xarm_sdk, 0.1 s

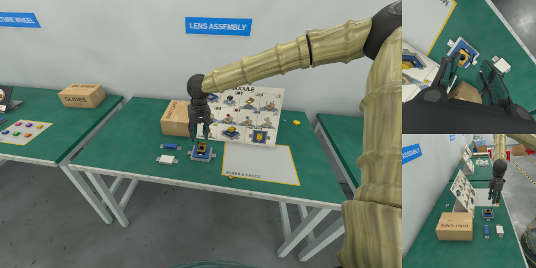R 702 -156 161, 8 0 -100, 1 100 0, 46. Base. Camera 132 -21 667, 73 -19 -65, -25 -97 0
arm.set_servo_cartesian([702.2, -155.9, 161.5, -179.9, 4.5, 179.4])
arm.set_gripper_position(347)
base.move(0.0, 0.0, 0.0)

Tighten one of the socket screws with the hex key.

arm.set_servo_cartesian([702.0, -156.2, 161.5, -180.0, 4.5, 179.3])
